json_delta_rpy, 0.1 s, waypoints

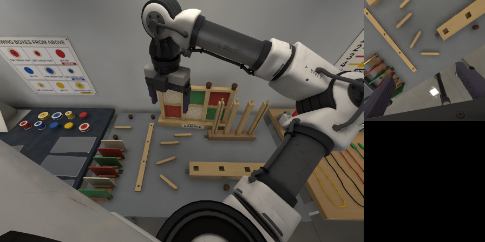R 534 219 1150, 0 0 -100, 4 -100 0, 96. Base. Head 26 48. Camera 241 34 1453, 60 29 -74, 44 -90 0

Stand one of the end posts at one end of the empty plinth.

{"arm": {"position": {"x": 28.9, "y": -13.5, "z": -5.1}, "rotation": {"roll": -0.1, "pitch": 0.0, "yaw": -2.4}, "grip": 0.66}, "base": {"forward": 0.1, "left": 0.1, "turn_left": 0.0}, "head": {"pan": -0.3, "tilt": 0.0}}
